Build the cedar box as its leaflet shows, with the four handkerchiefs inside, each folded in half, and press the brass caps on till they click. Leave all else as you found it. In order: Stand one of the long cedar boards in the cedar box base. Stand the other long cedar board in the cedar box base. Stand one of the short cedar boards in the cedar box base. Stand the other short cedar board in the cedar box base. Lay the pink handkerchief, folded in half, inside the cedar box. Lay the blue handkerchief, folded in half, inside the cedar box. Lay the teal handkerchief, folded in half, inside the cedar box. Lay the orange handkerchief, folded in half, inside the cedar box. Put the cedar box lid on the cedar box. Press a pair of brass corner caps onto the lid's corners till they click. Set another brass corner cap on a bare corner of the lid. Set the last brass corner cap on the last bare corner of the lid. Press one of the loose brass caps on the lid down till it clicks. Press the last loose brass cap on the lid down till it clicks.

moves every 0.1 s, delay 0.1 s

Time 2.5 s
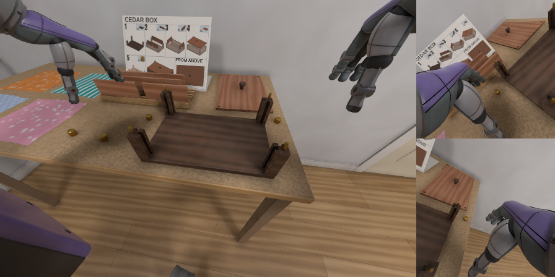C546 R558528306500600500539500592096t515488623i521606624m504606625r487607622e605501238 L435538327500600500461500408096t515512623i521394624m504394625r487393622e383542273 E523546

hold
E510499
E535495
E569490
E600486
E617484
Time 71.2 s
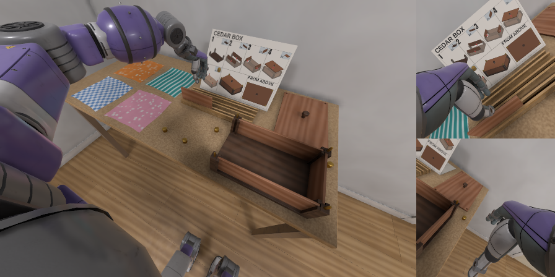C555 R611569261500600500547500588096t515488623i521606624m504606625r487607622e608524164 L488587393500600500444500417022t515472624i521435625m504434625r488434621e422532320 E529554

L487527513
L495529505
L500524501
L501518500e503504501
L501509500
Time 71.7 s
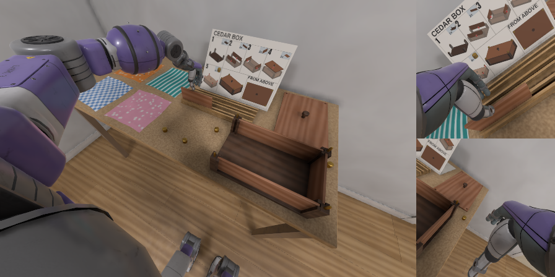C555 R611569261500600500547500588096t515488623i521606624m504606625r487607622e608524164 L485600396499600500446499416022t515472624i521435625m504434625r488434621e424537320 E529554

L500503500
hold
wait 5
L500501500
hold
hold
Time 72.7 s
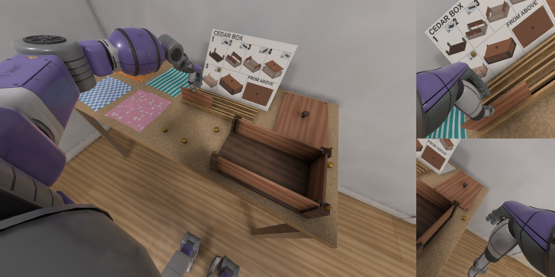C555 R611569261500600500547500588096t515488623i521606624m504606625r487607622e608524164 L485600396500600500446500416022t515472624i521435625m504434625r488434621e424537320 E529554

hold
L500504500
L500509500
L499515501
L499518501
L500517500
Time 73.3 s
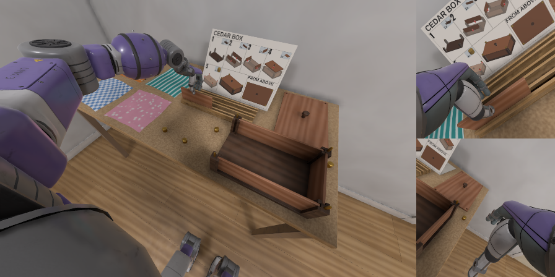C555 R611569261500600500547500588096t515488623i521606624m504606625r487607622e608524164 L485607396500600500446499416022t515472624i521435625m504434625r488434621e426540320 E529554

L500512500
L500506500
hold
hold
Lt500497500i500503500m500502500r500502500
Lt500495500i500505500m500504500r500505500
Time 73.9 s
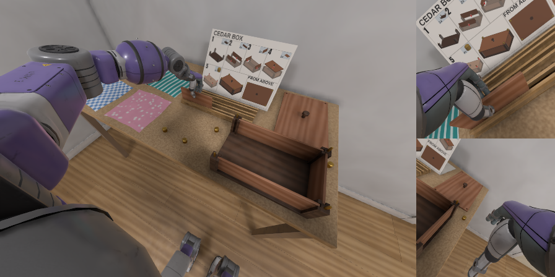C555 R611569261500600500547500588096t515488623i521606624m504606625r487607622e608524164 L485609396500600500446500416020t515471624i521436625m504435625r488435621e426541320 E529554

Li500505500
Lt500496500i500505500m500504500r500505500
Lt500496500i500505500m500504500r500505500
Lt500496500i500505500m500504500r500505500
Lt500496500i500506500m500504500r500505500
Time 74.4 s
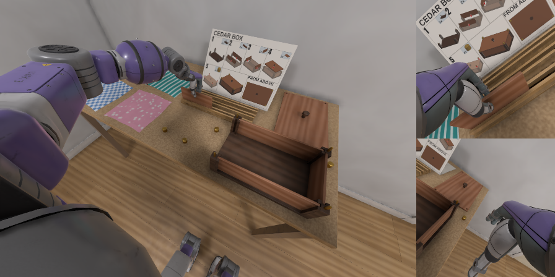C555 R611569261500600500547500588096t515488623i521606624m504606625r487607622e608524164 L485609396500600500446500416007t515465624i521443626m504442625r488443622e426541320 E529554

Lt500501500i500501500m500504501r500505500
Lm500504500r500505500
Lm500505500r500504500
Lt500494499i500505499m500501500r500505500
Lt501486496i500509497m501502498
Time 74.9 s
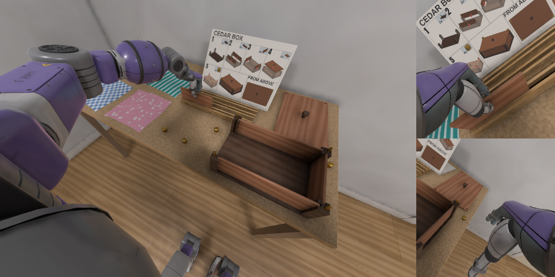C555 R611569261500600500547500588096t515488623i521606624m504606625r487607622e608524164 L485609396500600500446500416006t515466625i521445626m504447626r488448622e426541320 E529554

Lt502478492i499512495m501504497r500503498
Lt502477491i499512495m501505497r501505498
Li499512495r501505498
Li499513495
hold
Lr501505497
hold
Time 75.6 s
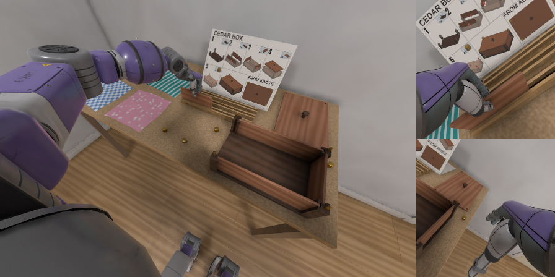C555 R611569261500600500547500588096t515488623i521606624m504606625r487607622e608524164 L485609396500600500446500416003t516464624i521446626m505447624r488449622e426541320 E529554

L500499500
L500494500
L500488500
L500481500
L500475500
L500467500
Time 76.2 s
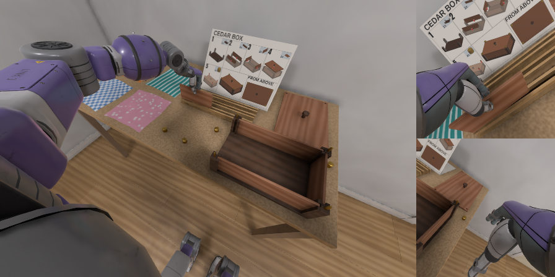C555 R611569261500600500547500588096t515488623i521606624m504606625r487607622e608524164 L485602396500600500446500416002t516464624i521446626m505447624r488450621e425538320 E529554

L500462500m500503499r500503499e495483499
L500460500e496482500
L501460499e497484500
L503463494e496487499
L506463490500501499500i499514494r501504498e494487497
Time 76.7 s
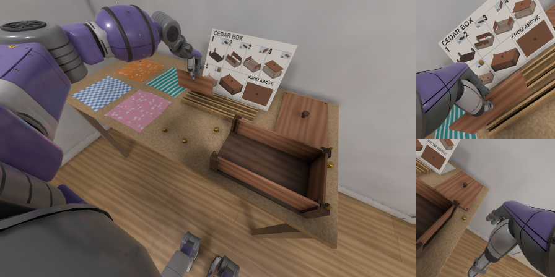C555 R611569261500600500547500588096t515488623i521606624m504606625r487607622e608524164 L485582395500600500446500416002t516464624i521446626m505447625r487450622e422530319 E529554

L506476486500506500500
L507486485499512500500
L508494483499516500500
L509497481499517500500
L511499479499517500500
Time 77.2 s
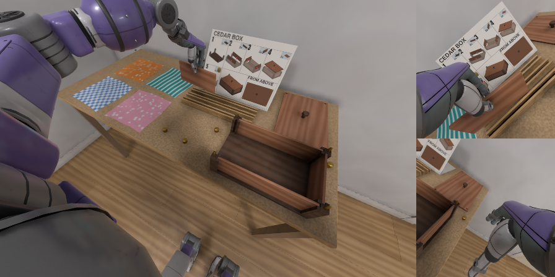C555 R611569261500600500547500588096t515488623i521606624m504606625r487607622e608524164 L489574387500600499430499429002t516464624i522446626m505447625r487450622e419529318 E529554

L513500476499517500500
L512500475499517500500
L512500475499517499500
L512500475499517499500
L512500475499517500500
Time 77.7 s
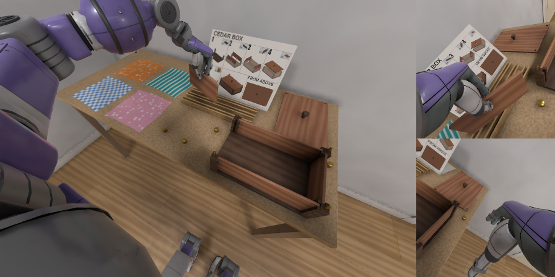C555 R611569261500600500547500588096t515488623i521606624m504606625r487607622e608524164 L496574374500600498411499455002t516464624i522446626m505447625r487450622e418530317 E529554

L512500476499517500500e500498500
L513501476499517500500
L512500475499516500500
L512500475499516500500
L512500475499517500500
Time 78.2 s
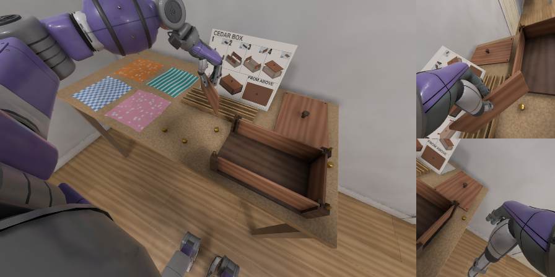C555 R611569261500600500547500588096t515488623i521606624m504606625r487607622e608524164 L503574360499600498401499484002t516464624i522446626m505447625r487450622e419530318 E529554

L513500475499517500500
L513500475499517500500
L513500475499517500500
L513500475499517500500t500479492m499502499
L512500475499517500500
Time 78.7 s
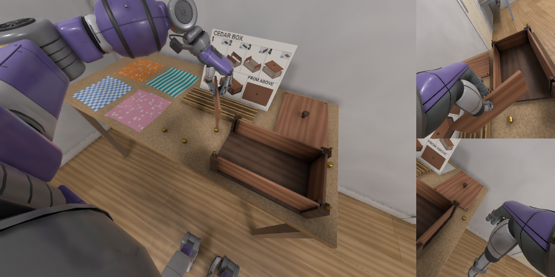C555 R611569261500600500547500588096t515488623i521606624m504606625r487607622e608524164 L509574347498600497401499516002t516464624i522446626m504447625r487450622e423531320 E529554

L512500474499517500500e510499504
L512500475499517499500
L512500477499517500500
L512501478499516500500
L510501481499516500500
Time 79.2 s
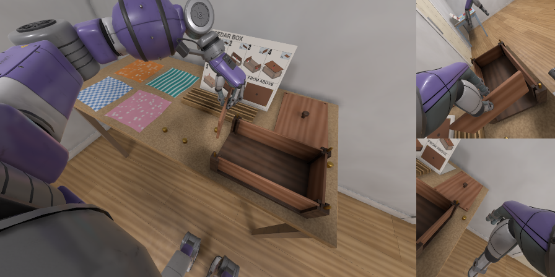C555 R611569261500600500547500588096t515488623i521606624m504606625r487607622e608524164 L516575334498600496411499546002t516464624i522446626m503447625r487450622e429532323 E529554

L507504484499514500500
L506511487499509500500
L505517490
L503517494
L501514498
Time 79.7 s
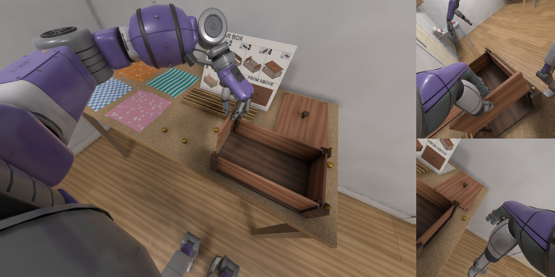C555 R611569261500600500547500588096t515488623i521606624m504606625r487607622e608524164 L519581328497600495418500558002t516464624i522446626m503447625r487450622e433536324 E529554

L500507500
L500503500
hold
Lt499479492i498515494m501501500r501505498
hold
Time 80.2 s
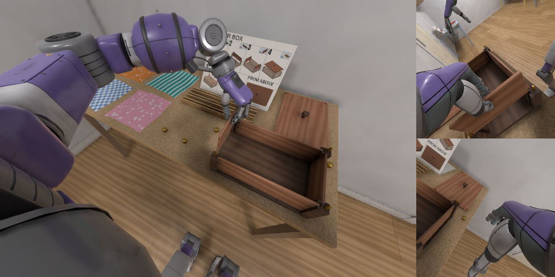C555 R611569261500600500547500588096t515488623i521606624m504606625r487607622e608524164 L519583328497600495418500558003t516464624i521446626m504447625r487450622e433537323 E529554

L499503499500501499500e498498500
L499506498499501498500
L499506499499501498500i500516493m500502499
L500506500
hold
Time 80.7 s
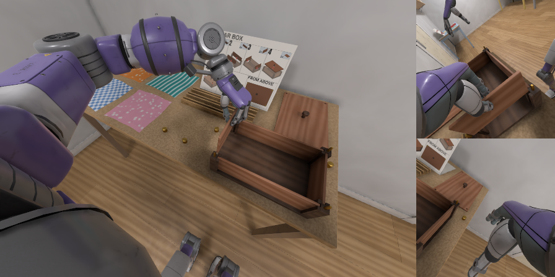C555 R611569261500600500547500588096t515488623i521606624m504606625r487607622e608524164 L519585327499600495419503559003t516465624i523447626m504447625r487450622e432537323 E529554

hold
hold
L501500500500499500500
L501501499500498499500
L501502499501498499500
L500503499501499499500
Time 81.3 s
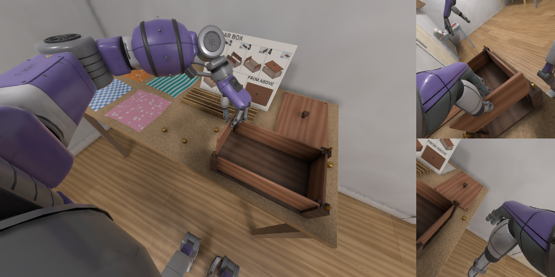C555 R611569261500600500547500588096t515488623i521606624m504606625r487607622e608524164 L519586327500600495418503557003t516465624i523447626m504447625r487450622e432538323 E529554

L499504498502500499500
L499504498502500499500
L499503499
hold
hold
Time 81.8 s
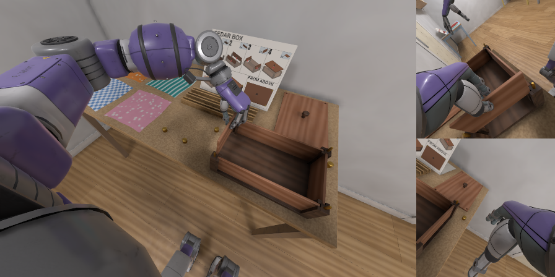C555 R611569261500600500547500588096t515488623i521606624m504606625r487607622e608524164 L519588326501600497418502557003t516465624i523447626m504447625r487450622e431538322 E529554

Lt500478491r501506497
hold
L500503500
L500508500
L499513500500500499500
L499516500
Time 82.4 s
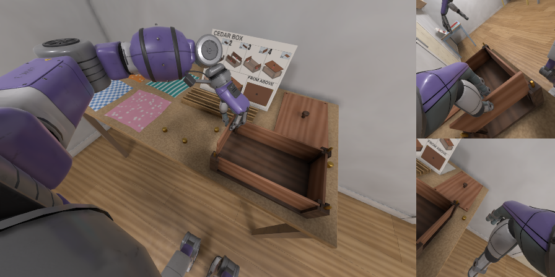C555 R611569261500600500547500588096t515488623i521606624m504606625r487607622e608524164 L519591326502600497418503557003t516465624i523447626m504447625r487450622e430540322 E529554

L499518500
L500518500
L500518500
L500518500i496516493m500501500
L500519500e501505499
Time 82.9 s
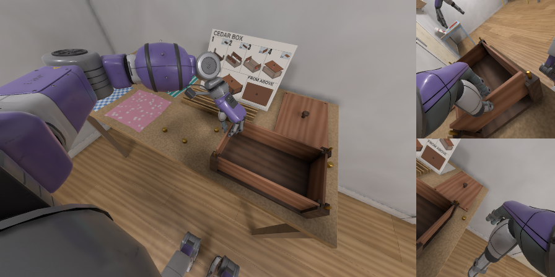C555 R611569261500600500547500588096t515488623i521606624m504606625r487607622e608524164 L519601326502600497418503557003t516465624i522447626m504447625r487450622e431544321 E529554

L500517500e501504499
L500514500t502478492i501514494e501504499
L500511500
L500506500
L500501500500499500500i498515493
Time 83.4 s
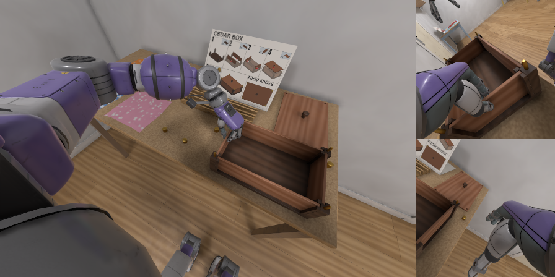C555 R611569261500600500547500588096t515488623i521606624m504606625r487607622e608524164 L519607326502600497418503557003t516465624i522447626m504447625r487450622e432546321 E529554

hold
hold
Lt500483494i502511496r501505498
Lt500494499i502504499m500501500r500502499
Lt500501500i501499500m500499500r500499500
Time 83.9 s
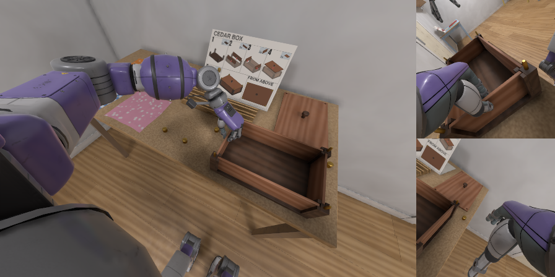C555 R611569261500600500547500588096t515488623i521606624m504606625r487607622e608524164 L519607326502600497417503556005t516467625i519446626m504446626r487449622e431546321 E529554

Lt500501500i499499500m500498500r500499500
Lt500501500i499498500m500497500r500498500
Lt500502500i499498500m500497500r500497500
Lt500505500i499493500m500493500r500493500
Lt500508500i501490500m500490500r500487500
Lt500504500i502492500r500490500
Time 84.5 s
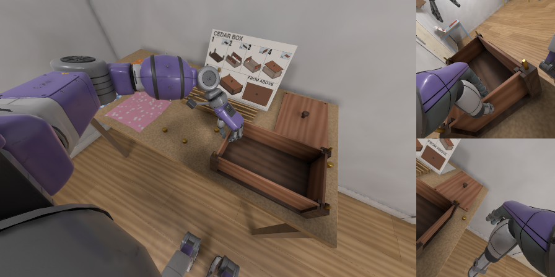C555 R611569261500600500547500588096t515488623i521606624m504606625r487607622e608524164 L519607326502600497417503556018t515472625i518439626m504438625r487441622e431546321 E529554

Lr500492500
hold
Lt500499500
Li501500500
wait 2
R499501503 L500494500
